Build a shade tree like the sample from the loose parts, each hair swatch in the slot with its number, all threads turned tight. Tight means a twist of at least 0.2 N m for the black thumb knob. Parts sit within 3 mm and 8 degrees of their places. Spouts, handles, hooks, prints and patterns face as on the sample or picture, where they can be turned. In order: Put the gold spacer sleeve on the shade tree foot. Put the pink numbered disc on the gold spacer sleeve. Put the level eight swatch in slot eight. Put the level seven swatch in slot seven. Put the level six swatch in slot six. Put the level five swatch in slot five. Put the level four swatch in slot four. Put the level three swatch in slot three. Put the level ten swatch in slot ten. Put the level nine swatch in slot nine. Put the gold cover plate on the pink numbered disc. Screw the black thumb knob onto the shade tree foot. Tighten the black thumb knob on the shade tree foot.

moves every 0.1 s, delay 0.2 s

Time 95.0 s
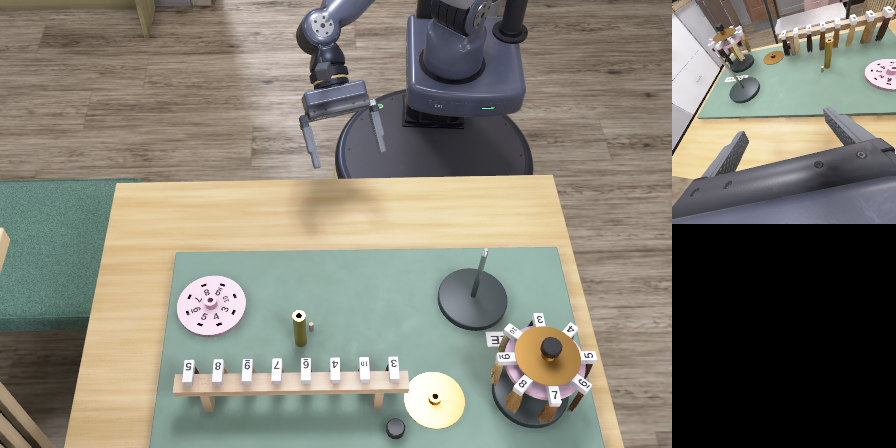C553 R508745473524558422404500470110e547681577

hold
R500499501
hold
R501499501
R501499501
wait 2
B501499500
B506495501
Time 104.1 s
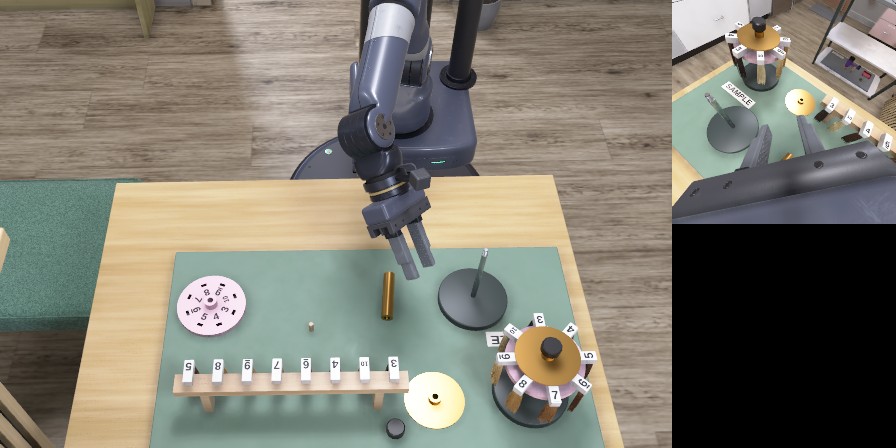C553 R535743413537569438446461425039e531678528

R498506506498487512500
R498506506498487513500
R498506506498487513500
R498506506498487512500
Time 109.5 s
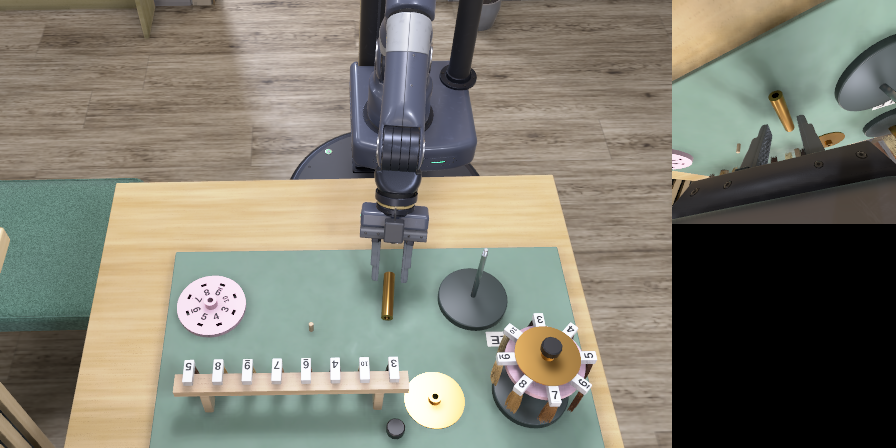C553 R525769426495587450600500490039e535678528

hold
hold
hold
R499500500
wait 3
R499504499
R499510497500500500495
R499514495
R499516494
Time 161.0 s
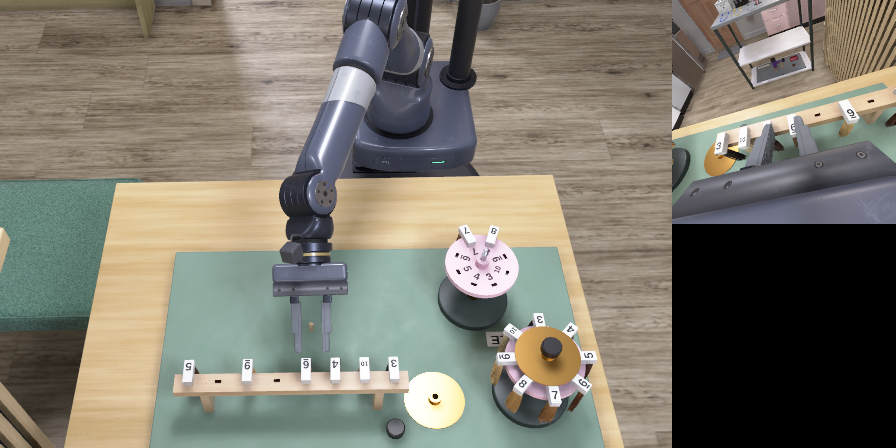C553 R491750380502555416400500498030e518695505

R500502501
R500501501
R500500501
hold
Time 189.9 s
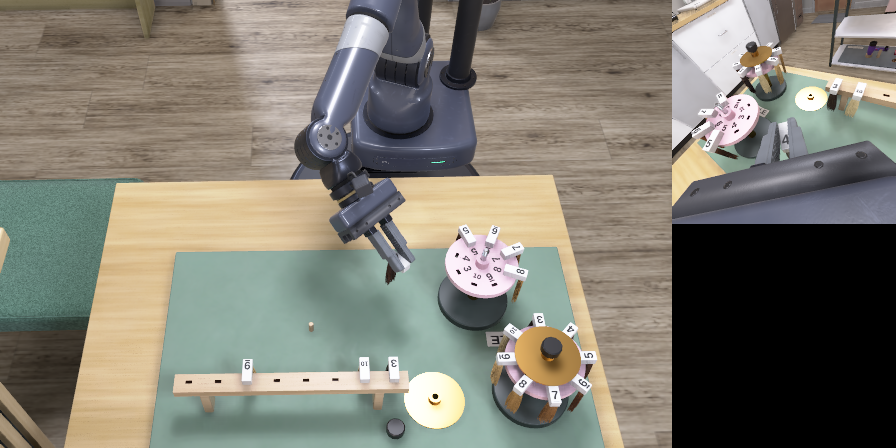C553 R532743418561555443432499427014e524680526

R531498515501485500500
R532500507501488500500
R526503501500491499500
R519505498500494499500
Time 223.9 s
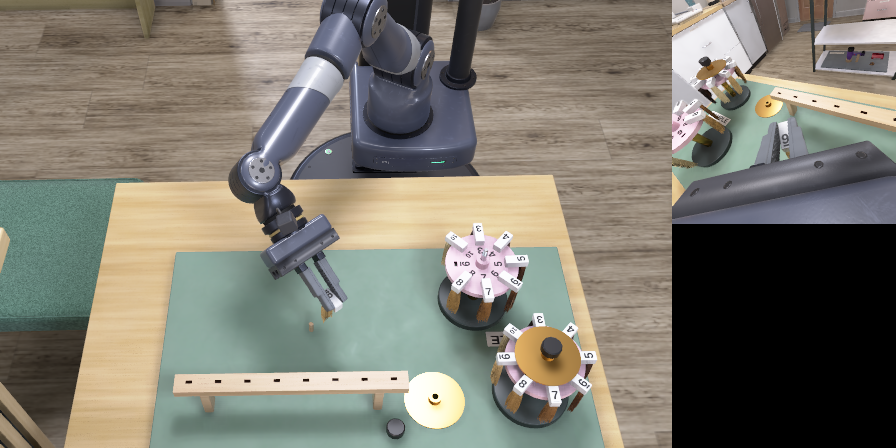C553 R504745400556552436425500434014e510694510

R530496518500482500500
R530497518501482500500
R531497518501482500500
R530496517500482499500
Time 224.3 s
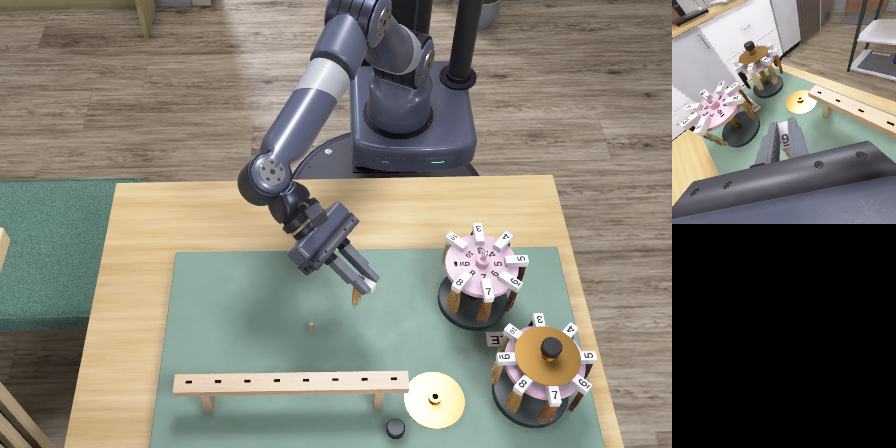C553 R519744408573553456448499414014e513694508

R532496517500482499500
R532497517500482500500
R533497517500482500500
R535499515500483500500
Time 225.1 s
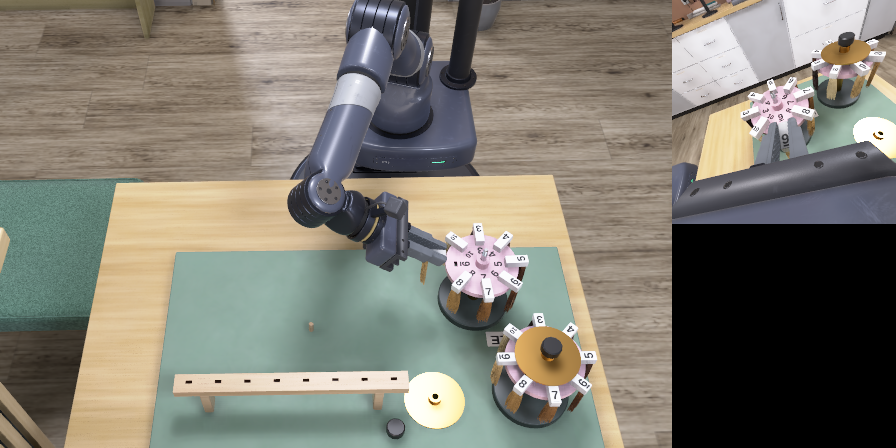C553 R548742421585553498497500400014e521697502

R502504501
R499502501
R500501501
hold
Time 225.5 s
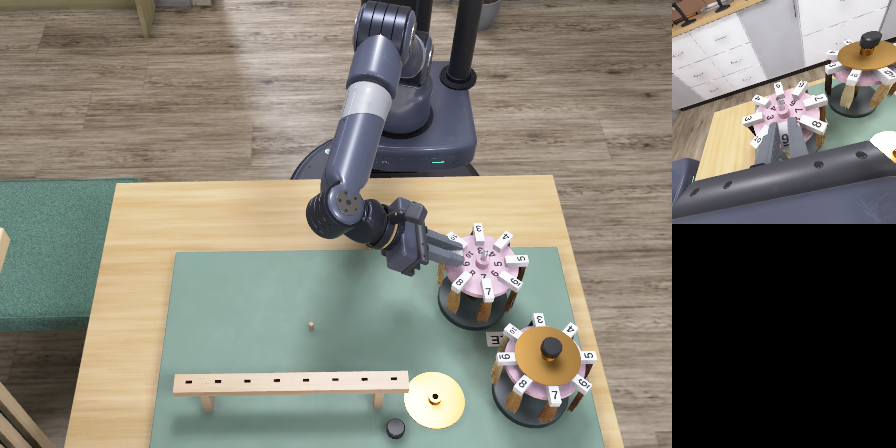C553 R552745421585552501501500400014e522698501

hold
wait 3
R499500501499501500500
R498501501499502500500
R498502501
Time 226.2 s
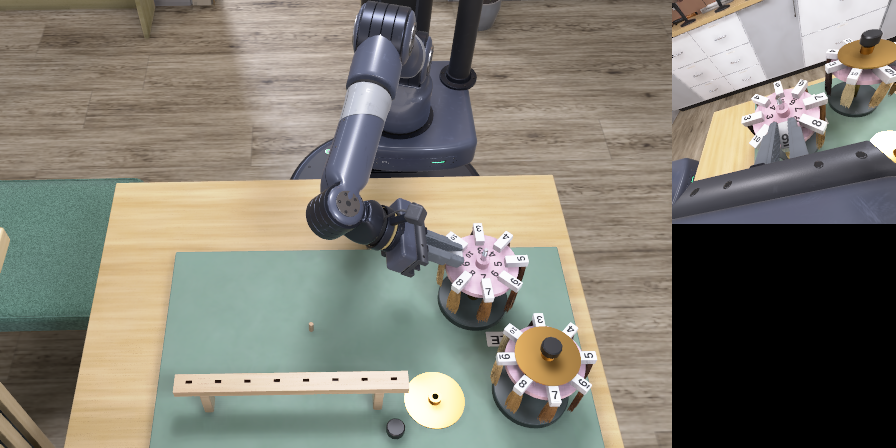C553 R552745421585552501501500400014e522698501

R499503501500501501500
R500504501
R500504501500500500500
R499503501
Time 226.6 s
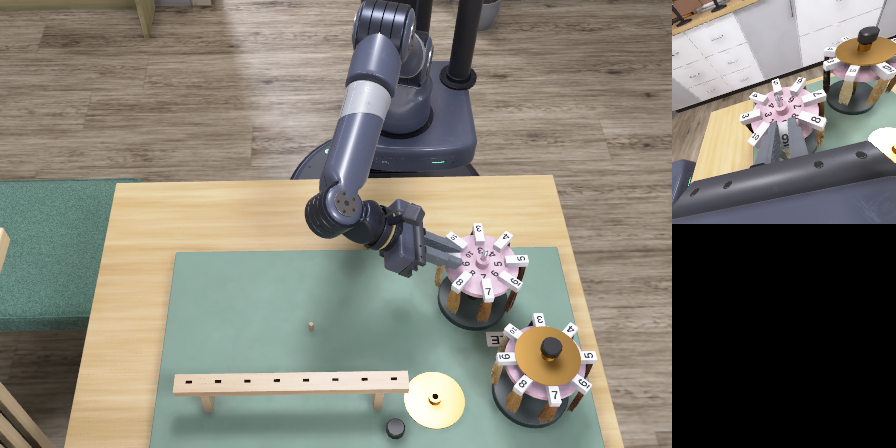C553 R551747421585553499499500400014e522697501

R499502501
R500501501
hold
hold
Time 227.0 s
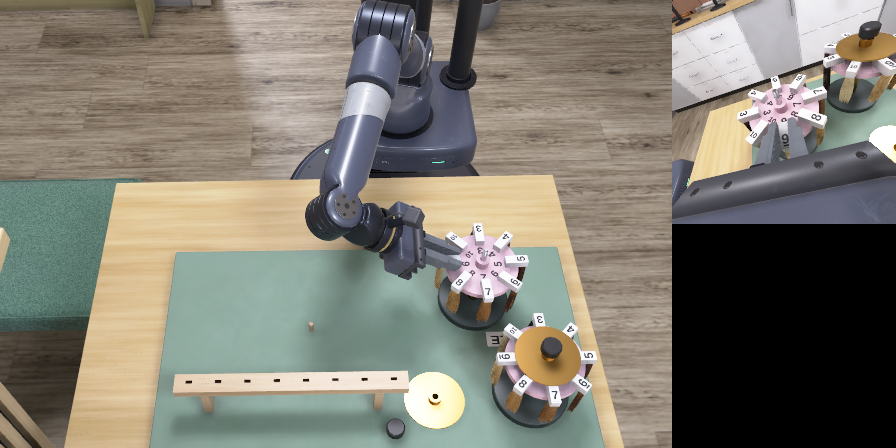C553 R551748421585552499499500400014e522697501

R500499501500500500510
hold
hold
hold
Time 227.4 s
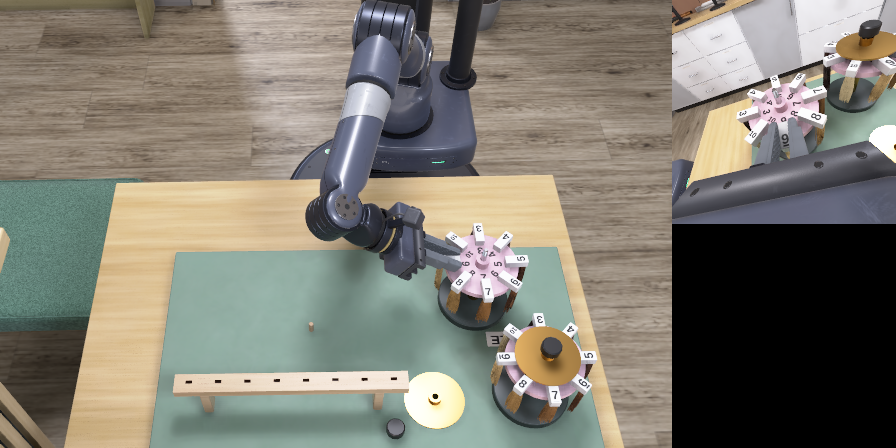C553 R551748421585552499499500400023e522697501

hold
hold
R496494501
R493488501499500500518
R491485500497499501500
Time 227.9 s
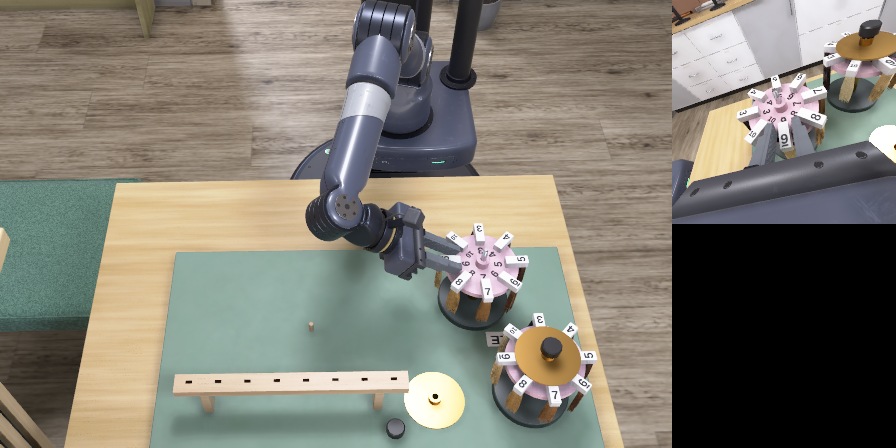C553 R551748421585552499499500400024e522697501

R492485499493497503500
R494486497489494504500
R497489496486493505500
R499493495485493506500
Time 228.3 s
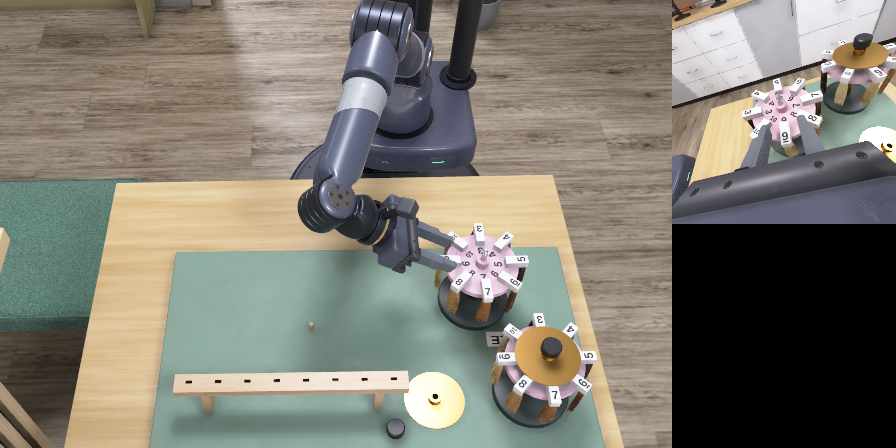C553 R548743421584554498501495400042e521697502

R499493495484492506500
R499495495484491506500
R500495495485492505500
R500495495485492506500
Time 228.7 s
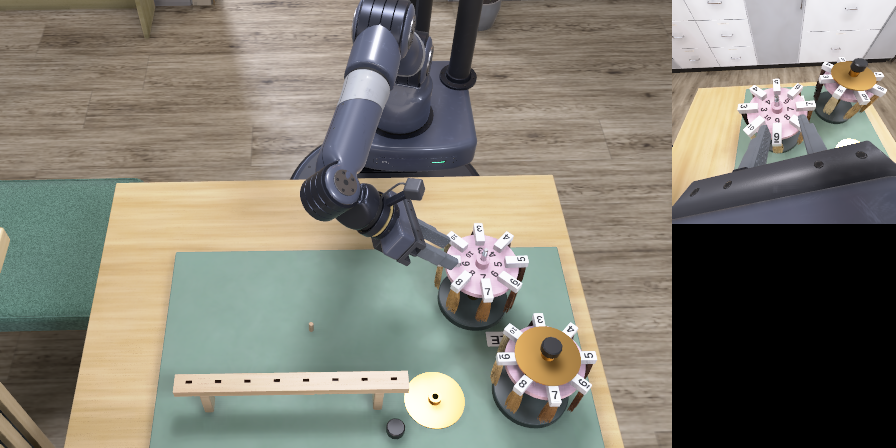C553 R547739418579561494516471406042e522696503

R499496495485491506500
R499496495485491506500
R499497495486491506500
R500496495486490507500
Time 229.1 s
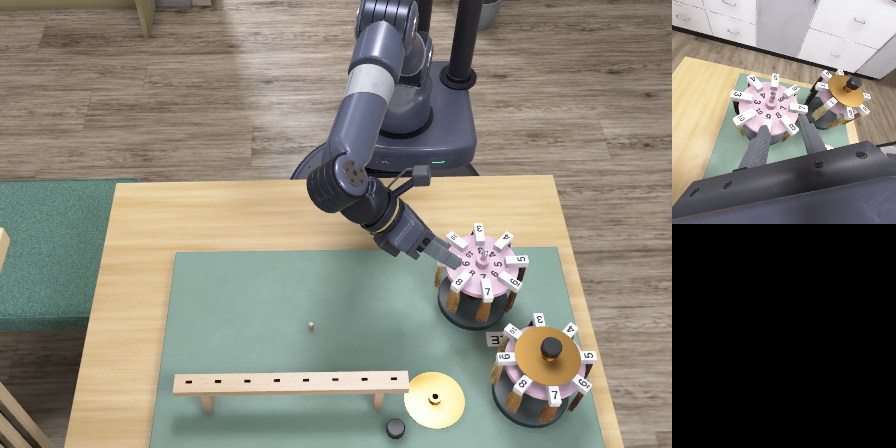C553 R547737416575566490529454416042e523695503

R500497495486490507500
R499497495486491507500
R499497495486490507500
R499497495487490507500
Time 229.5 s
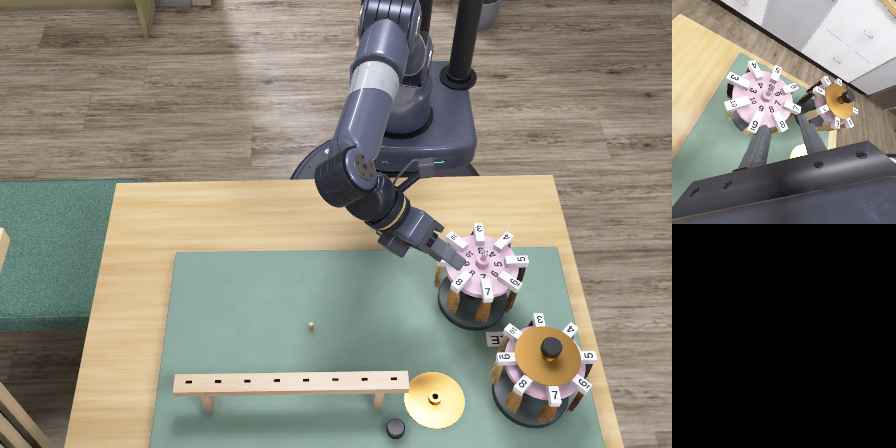C553 R546736413570571487546442433042e525695503

R499498495487490507500
R500498495487489507500
R500498495487489507500
R499498495488489508500
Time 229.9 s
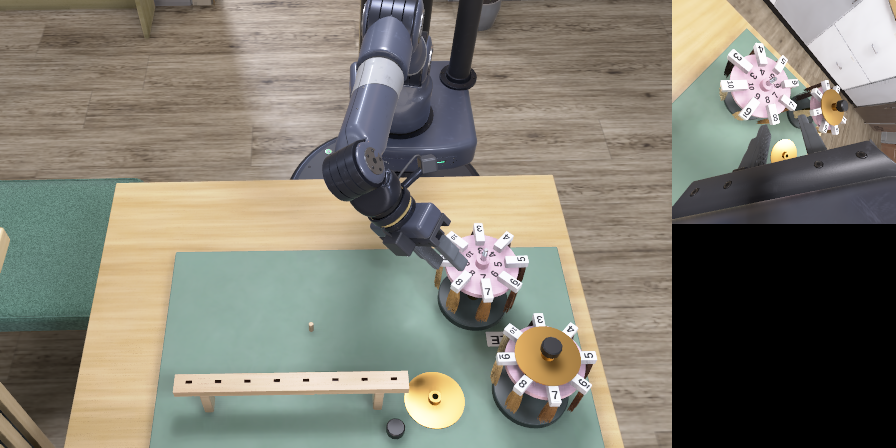C553 R546735410563575481563436457042e526694504

R499497495488489508500
R499498495488489508500
R499498495488488508500
R500498495488488508500
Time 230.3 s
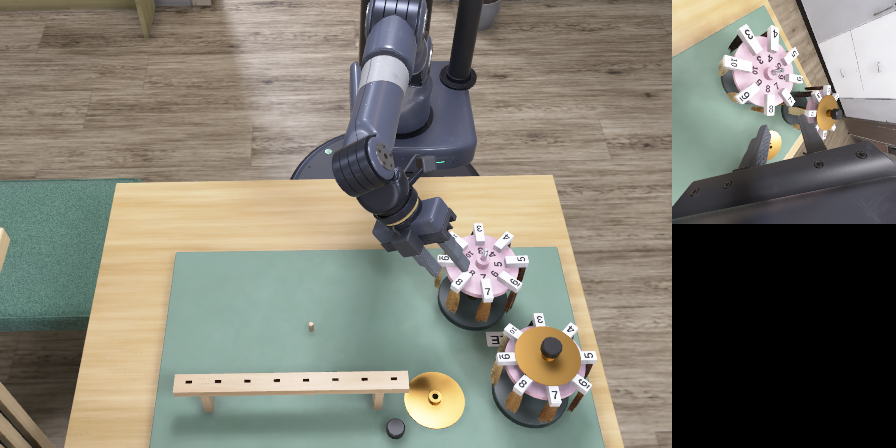C553 R546735408559578478575438478042e527694503

R499499495489489508500
R499499496489489508500
R499499495489488509500
R499499495489488509500
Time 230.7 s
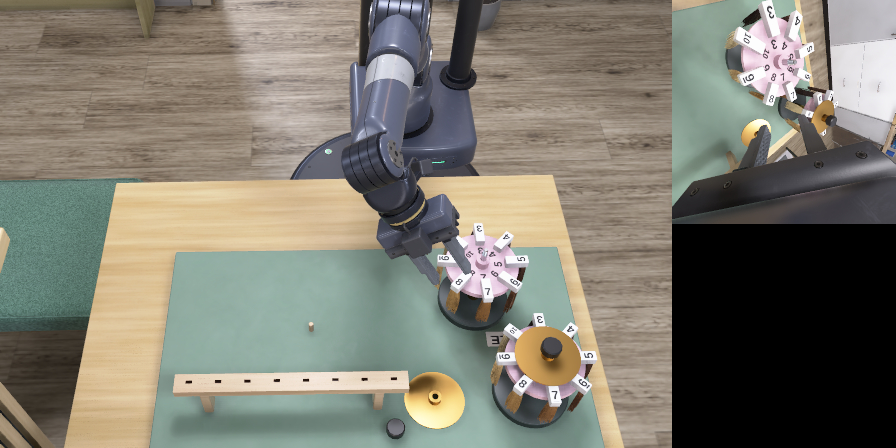C553 R545735405552581473585447506042e529694504

R499499495490487509500
R500499496490487509500
R500500495490488509500
R499499495490488509500
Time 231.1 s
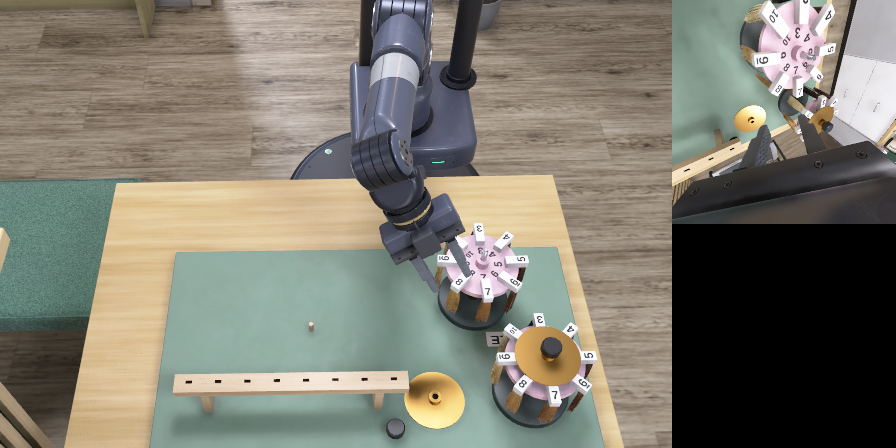C553 R545735402546583470588462530042e530694503

R499499495491487509500
R499500495491487509500
R499500495491488509500
R499500495492488510500
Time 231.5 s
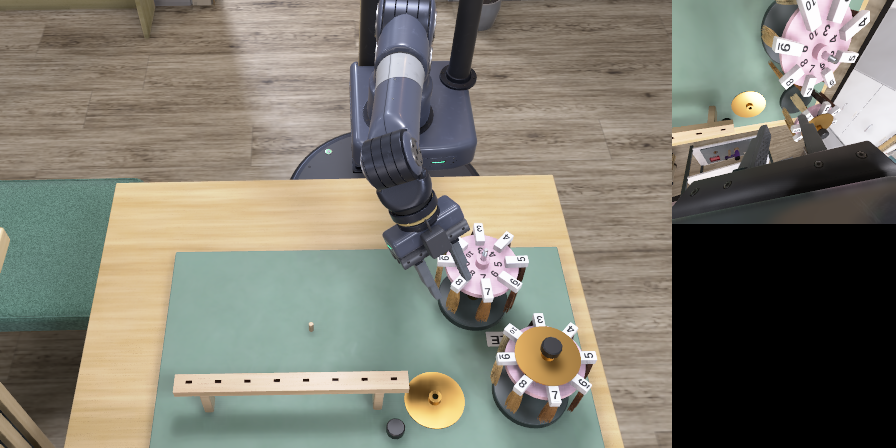C553 R545735400541585466584480551042e531694503

R499500495492487510500
R499501495492487510500
R499500495492487510500
R499500496493487510500
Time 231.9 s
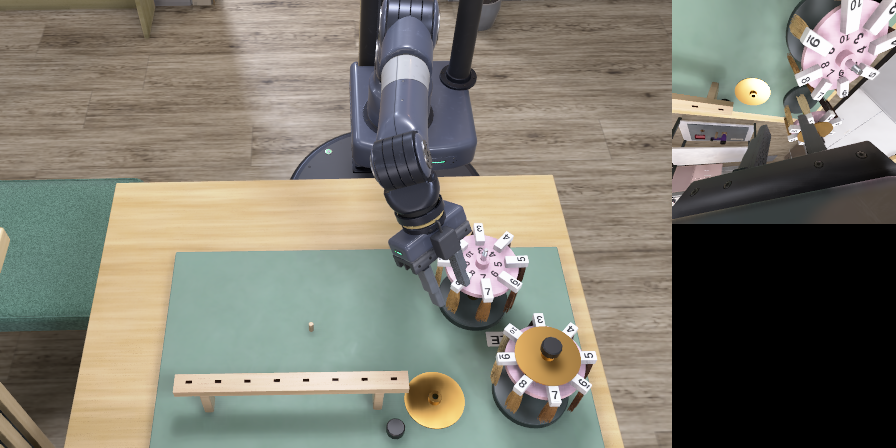C553 R545735397535586463573500568042e533694502

R499501496493487510500
R499501495493486510500
R500501495493486510500
R499501495493487511500
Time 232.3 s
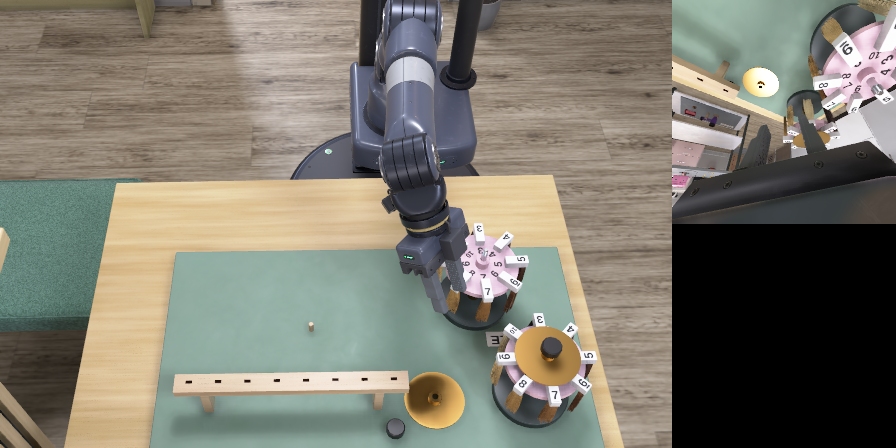C553 R544736395530587460559516579042e534695502

R499501496494487511500
R499502496494487510500
R499503495494487510500
R499502495495487511500
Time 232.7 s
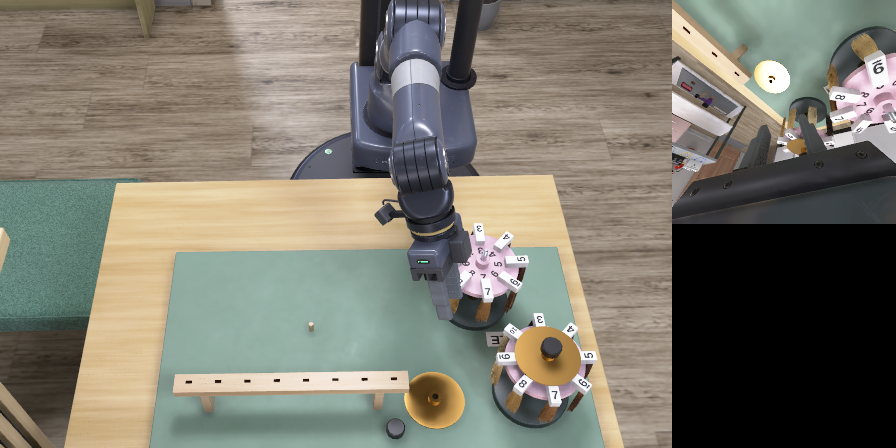C553 R544737392523587457534534588042e535695501

R500502495495486511500
R499502496495486511500
R499502496495487511500
R499502495496487511500
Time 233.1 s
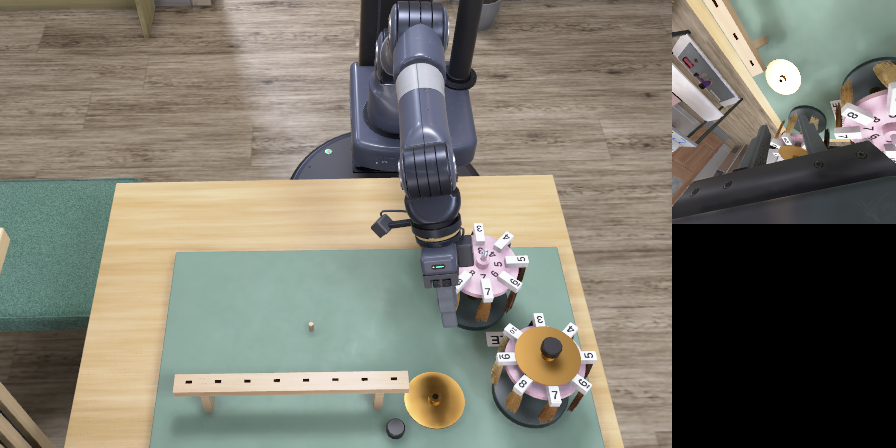C553 R544738390519587455512543589042e536696500

R499503495496486511500
R499503496496486512500
R500503496496487512500
R499503495496487511500
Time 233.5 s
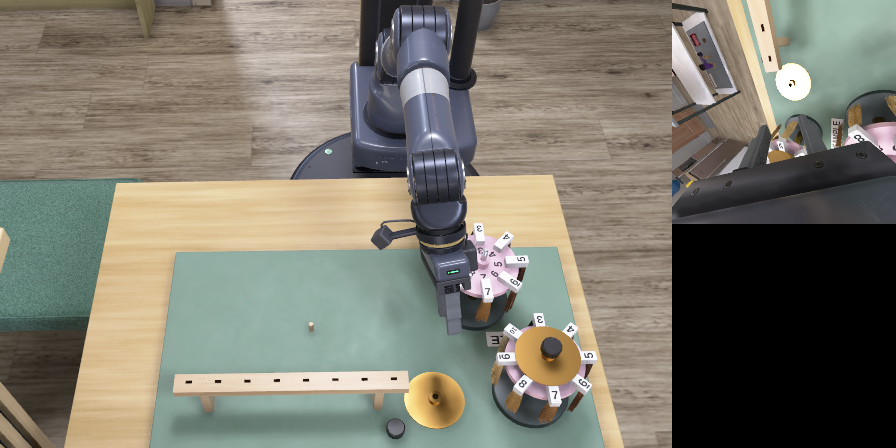C553 R544740387513587453482549585042e538697499

R499504495497486511500
R499503496497486512500
R499503496497486512500
R499504496497487512500
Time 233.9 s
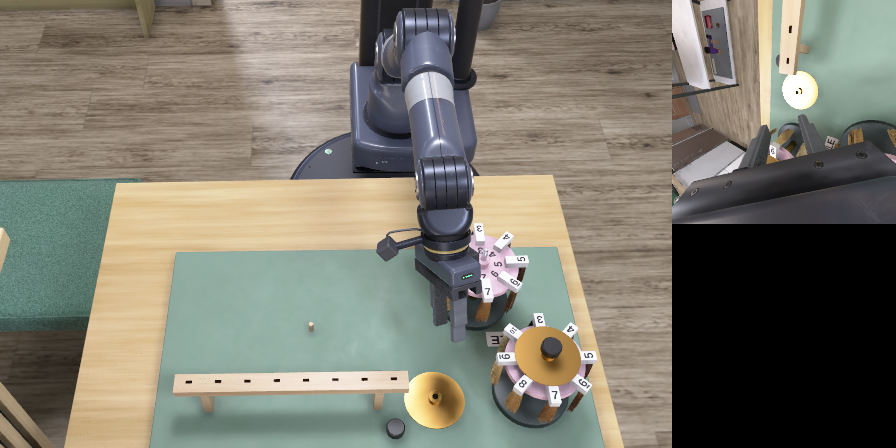C553 R543742384508587451456547576042e539698498

R499504495498487512500
R499504495498486512500
R499505496498486511500
R499506496499486512500
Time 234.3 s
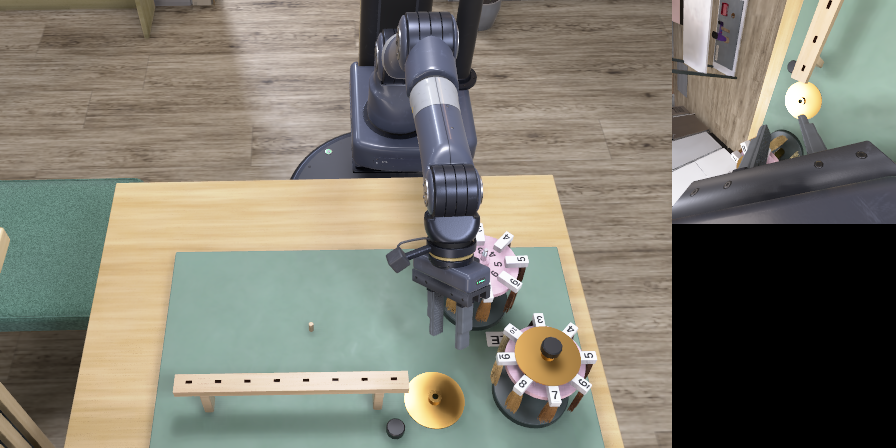C553 R543744382503586449436541565042e540699497

R499505495499487512500
R500506496499487512500
R500506496499486512500
R499508496499486512500
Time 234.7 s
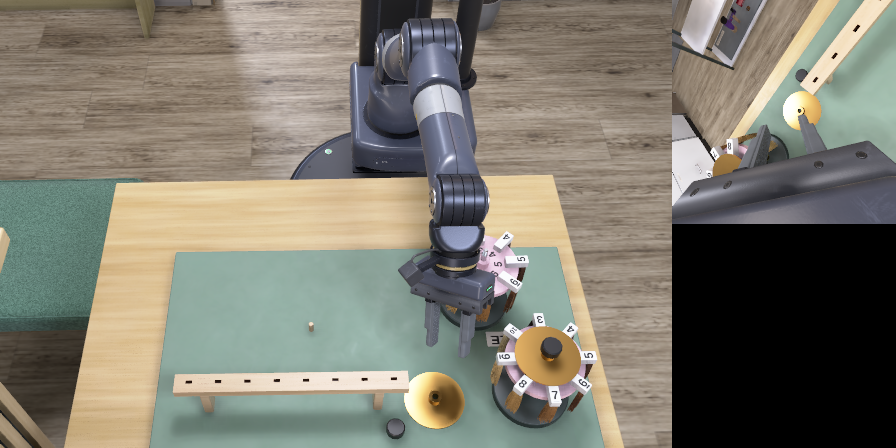C553 R543747380497585447416527547042e541701495

R499507496499488511500
R499504498500493507500
hold
hold
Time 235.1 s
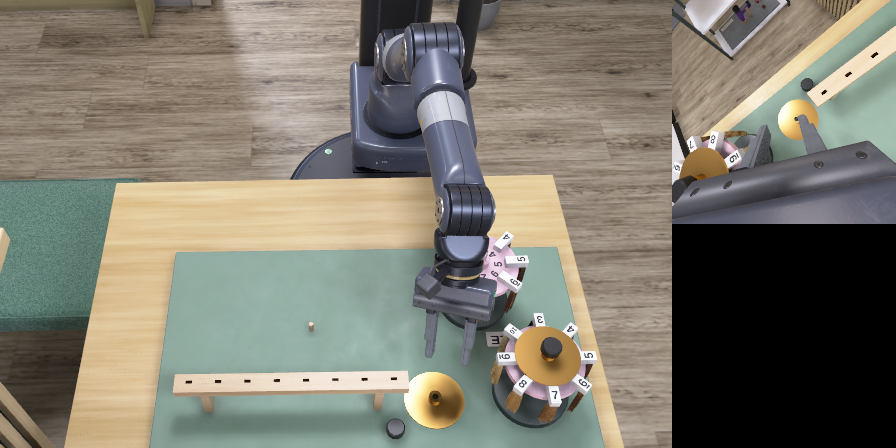C553 R543750378494584446406512530042e542702494

hold
hold
hold
R499499501
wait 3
R499508498500494505500
R499517496500489509500
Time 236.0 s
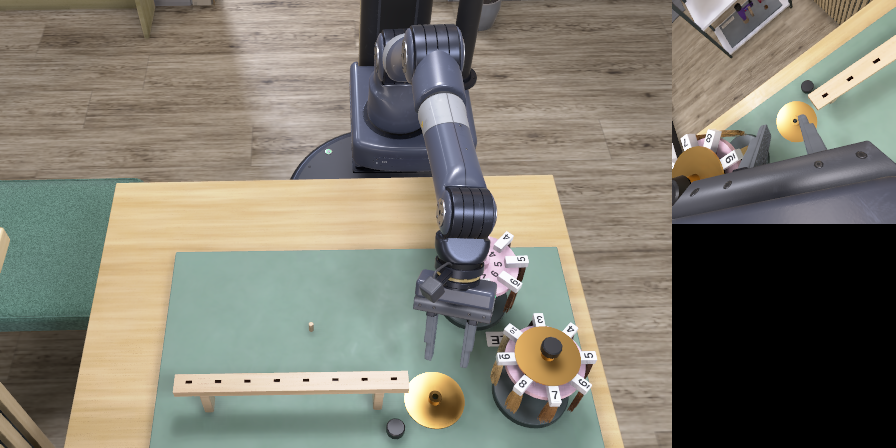C553 R543750378493584446405510529042e542703494

R500526497500491507500
R500530500500495504500
R500530501
R500526501
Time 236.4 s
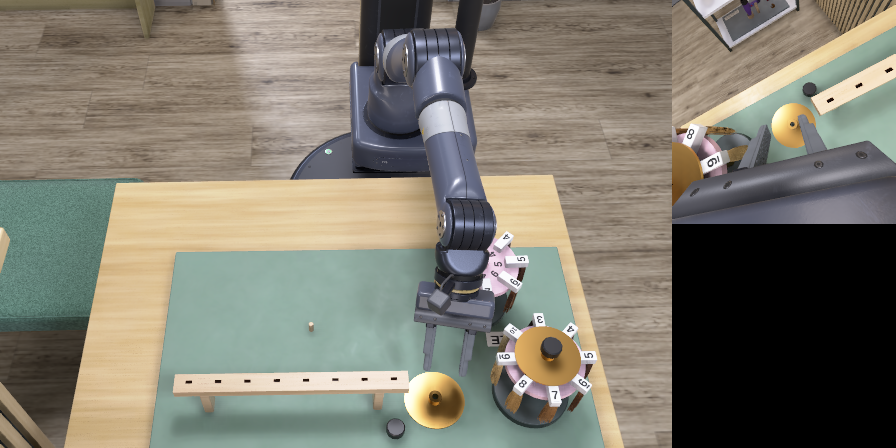C553 R543759376491583445401501517042e543704492

R500517501
R499507501
R499502501
R500501501
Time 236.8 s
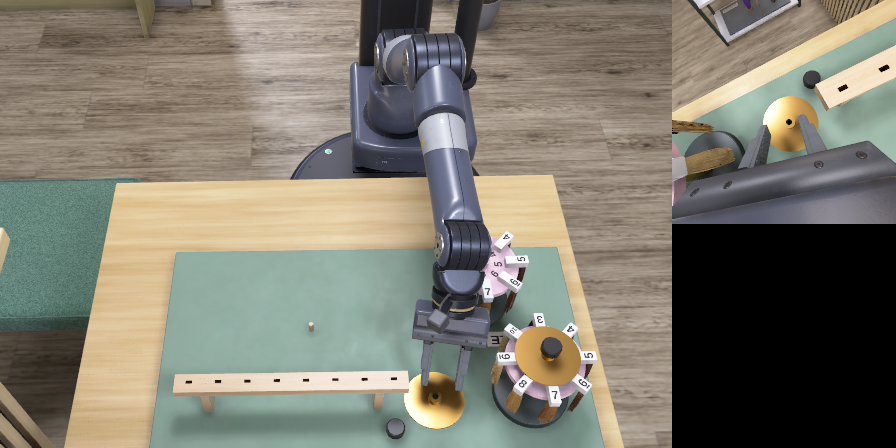C553 R543769376491583445401500516042e543706491

R500500501
hold
hold
R499502499
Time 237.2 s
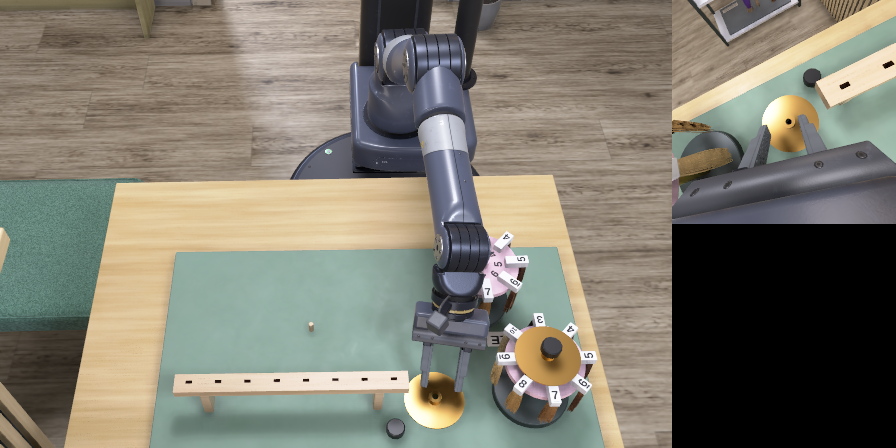C553 R543770376491583445401500516042e543706491

R497506497499500500492
R496512495
R496515494
R497513495
R498509498
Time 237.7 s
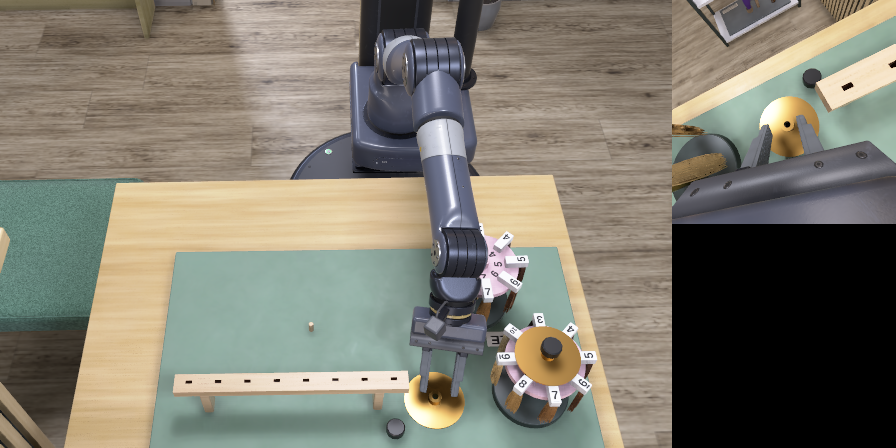C553 R542773375491583444401500516034e543708490

hold
R499501501
R499501501500500500481
hold
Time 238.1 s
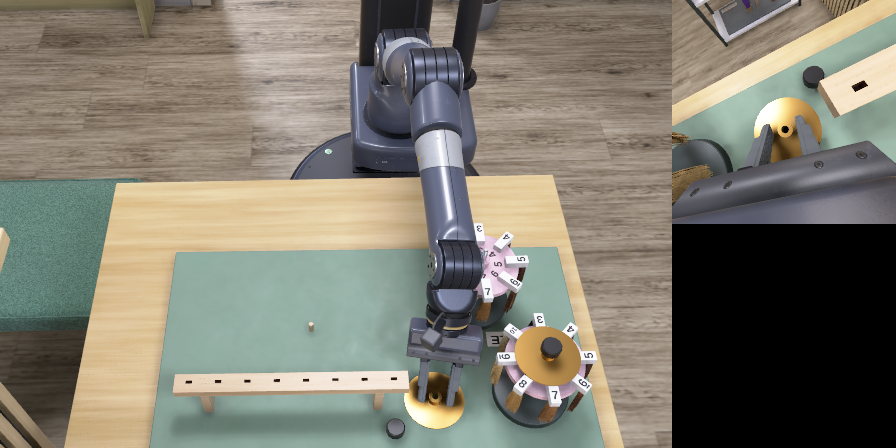C553 R541777373491583444401500516034e542710488

hold
hold
hold
R500501501501500500494
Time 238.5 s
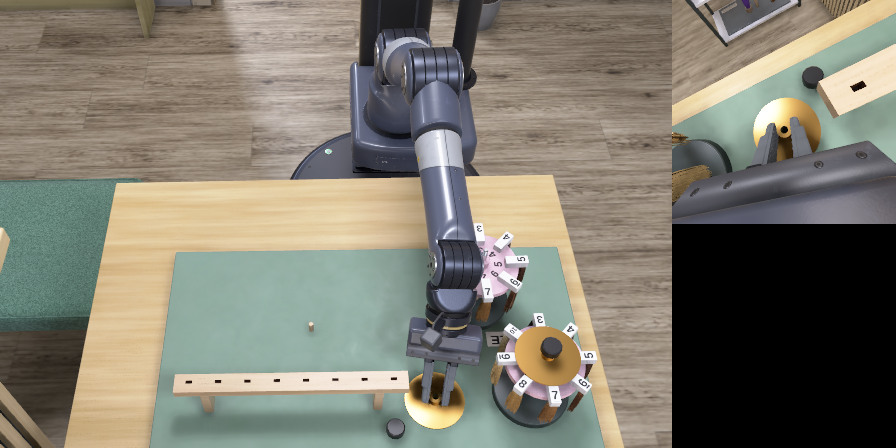C553 R541777373491583444401500516019e542710488

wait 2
R500494501
R501486501
R503473501
R505462502
R505453505
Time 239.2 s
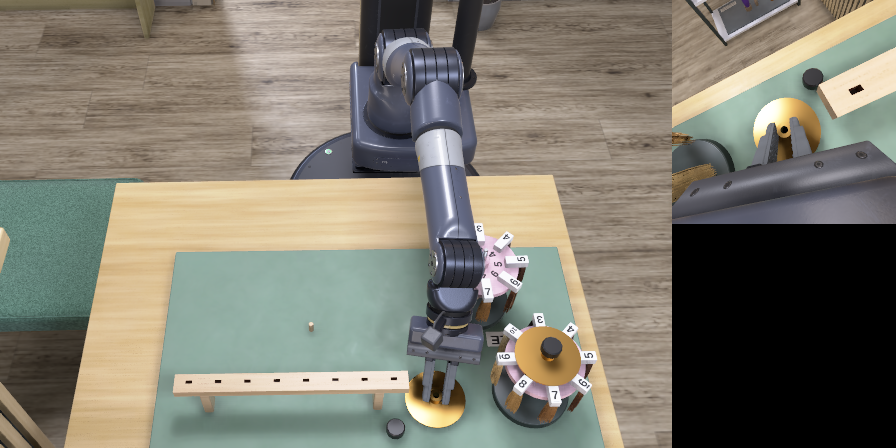C553 R541773373491583445401500516019e543709489

R503449508
R501447511
R502448514
R506452522500499500500
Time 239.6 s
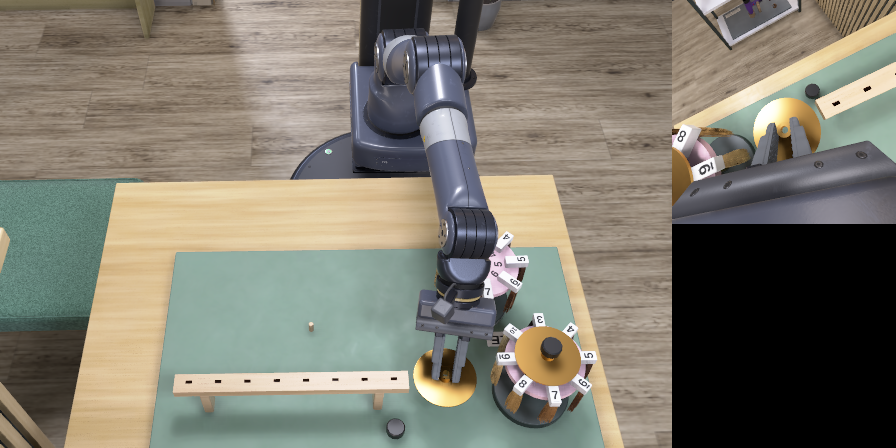C553 R543753375491583445401500516019e543704493

R510460531
R515473541500498500500
R519487547500497500500
R521495549500496500500
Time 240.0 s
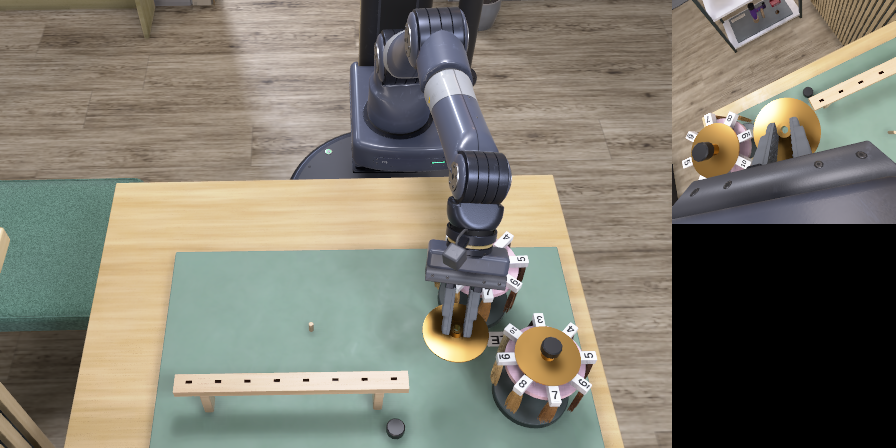C553 R547734386491583444401500515019e544692505

R522499549500496500500
R521502548501496500500
R519504544501497500500
R513507532
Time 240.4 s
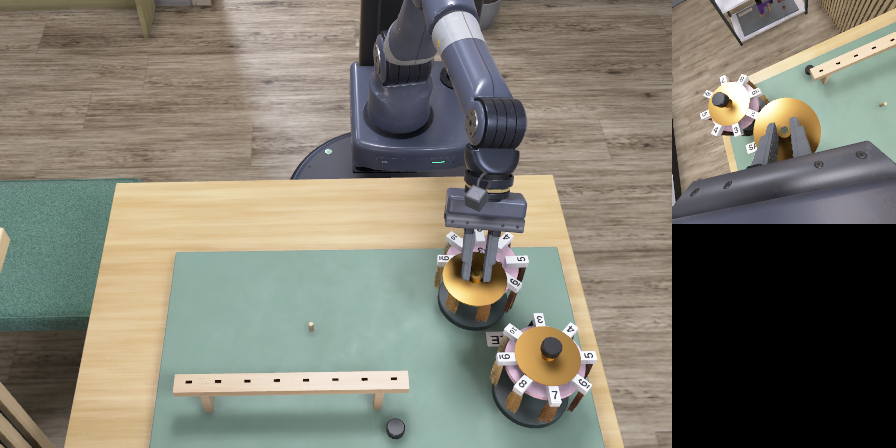C553 R556732407494582444400500509019e545679526

R508509520500499499500
R503508509
R501504503
hold
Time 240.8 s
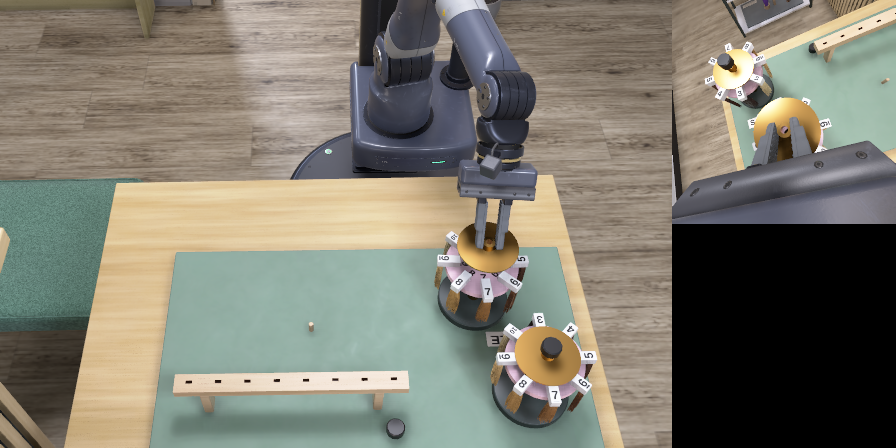C553 R561735419496583444400500507019e545676534

hold
hold
R499501500
R498503501
R498504502
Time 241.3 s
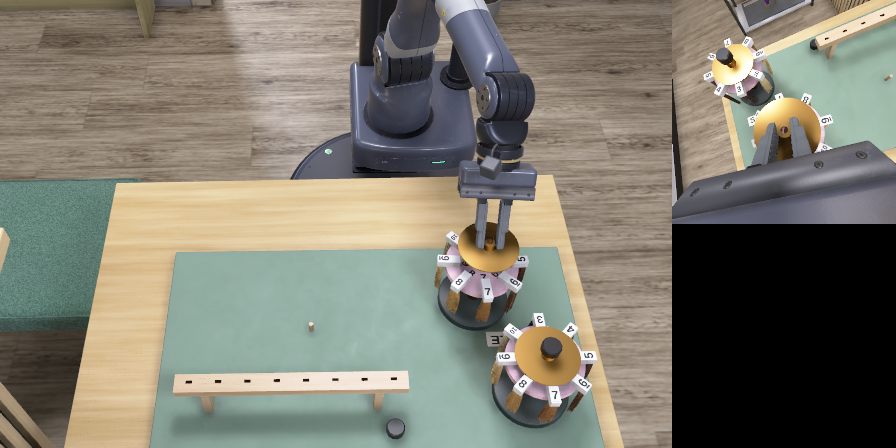C553 R562736420496583444400500507019e545676534

R499504501
R500504501
R500505501
R499504501
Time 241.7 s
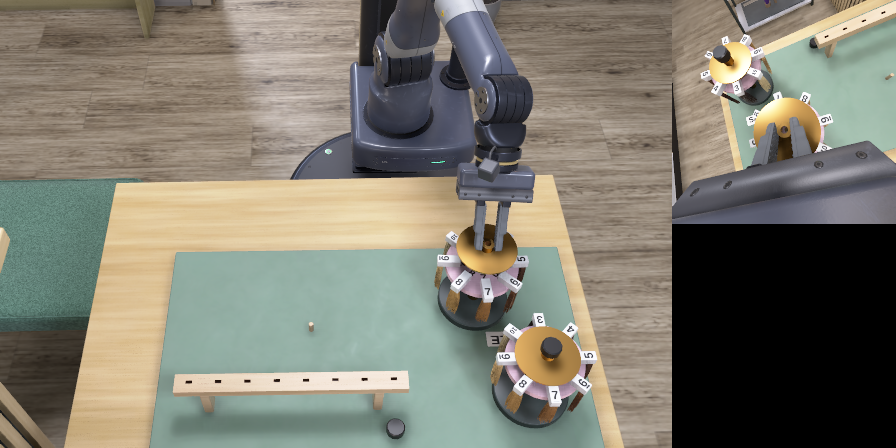C553 R561738420496583444400500507019e545676534

R499504500
R499505500
R499505501
R500505501
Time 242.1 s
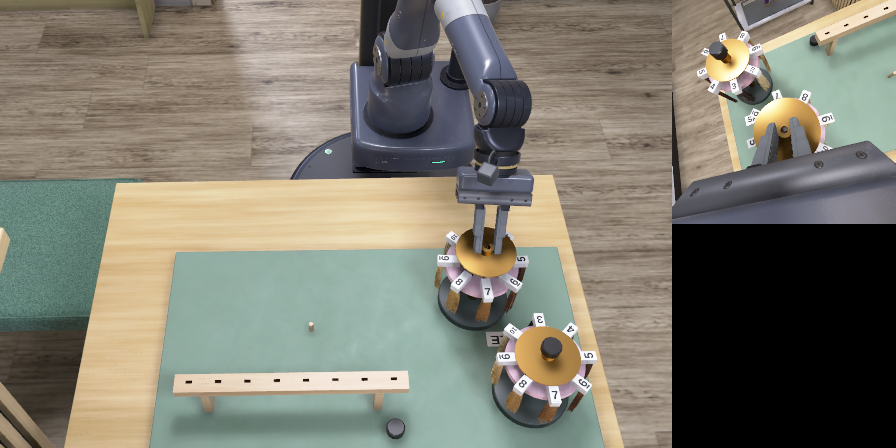C553 R561741420496583444400500507019e545676533

R500505501
R500505501
R500504501
R500504501
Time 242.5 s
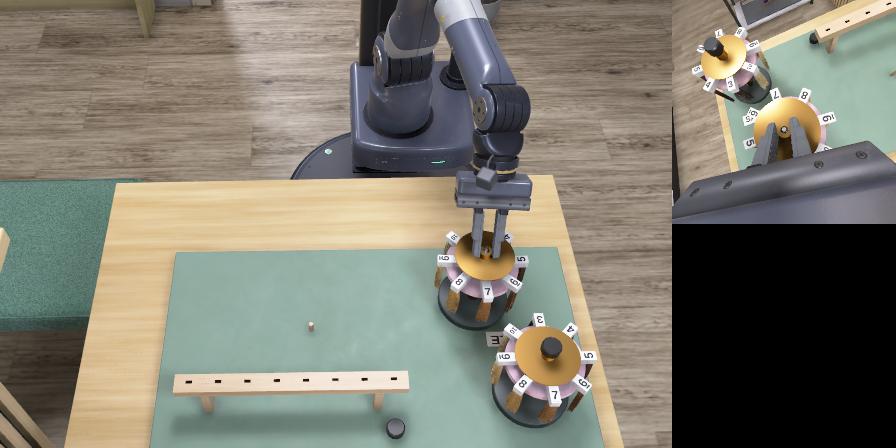C553 R561743420496583444400500507019e545676533

R500503501
R500502501
hold
hold
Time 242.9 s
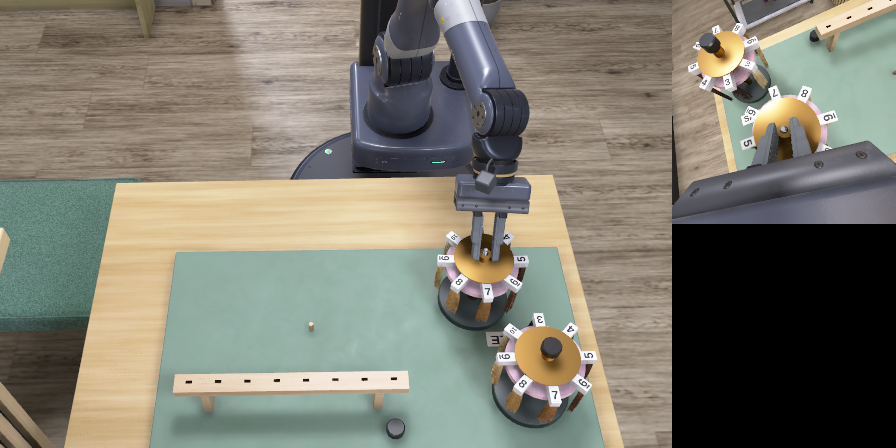C553 R561745420496583444400500507019e545676533

R500500501501499500513
hold
R499500500500500500500
hold
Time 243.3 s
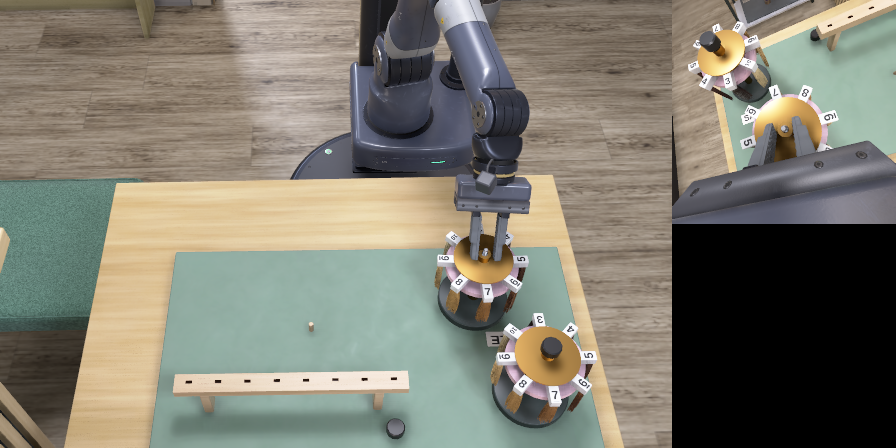C553 R562745420497583444400500506032e545677533

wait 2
R499499500
R499494500e500493500
R500486501e500485500
R500479501e500480500
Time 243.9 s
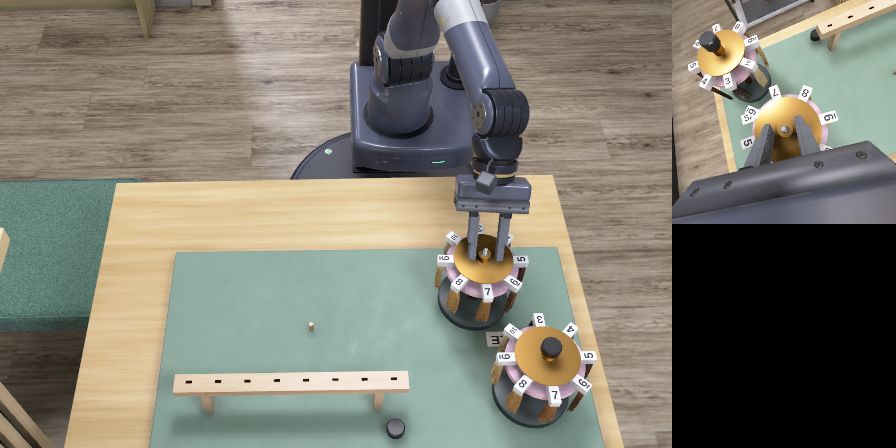C553 R561745420496583444400500506032e545677533

R499474501e500479501
R499473500e500479501
R499477500e500480500
R500480501e500480500
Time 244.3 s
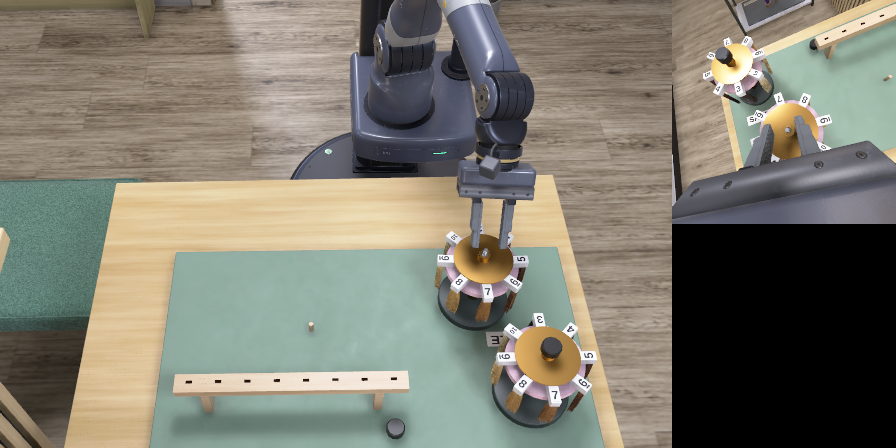C553 R561735420496583444400500506032e545669533

R500480501e500480500
R499479501e500480500
R499481500e500480500
R499480500e500480500
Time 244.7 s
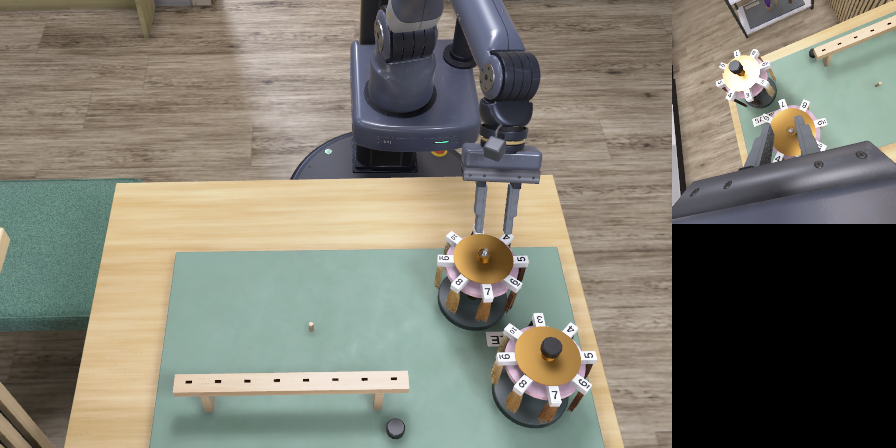C553 R562725420496583444400500506032e545660533

R500479501e500480500
R500480501e500480500
R499482501e500480499
R499487501e500482499
